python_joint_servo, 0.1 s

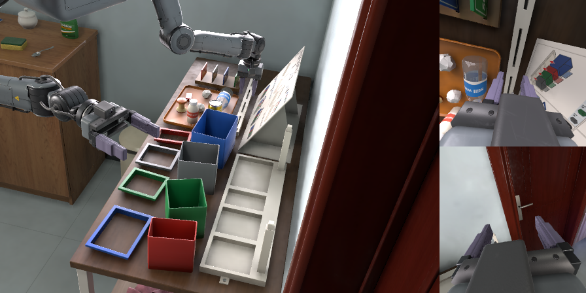R joints -33 19 -12 134 21 -12 6, 438 -246 1194, 100 0 -4, 0 -100 0, 94. L joints 8 9 66 69 18 -80 27, 219 654 845, 0 0 -100, 93 36 0, 39. Torso joints 628. Base. Camera 994 -856 1797, -40 70 -59, 83 56 9
right.servo_j([-0.583, 0.339, -0.218, 2.347, 0.367, -0.211, 0.100])
right.gripper.move(0.094)
left.servo_j([0.132, 0.160, 1.150, 1.206, 0.319, -1.395, 0.466])
left.gripper.move(0.039)
torso.move(0.628)
base.move(0.000, 0.000, 0.000)

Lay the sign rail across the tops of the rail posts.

left.servo_j([0.145, 0.171, 1.164, 1.149, 0.308, -1.352, 0.465])
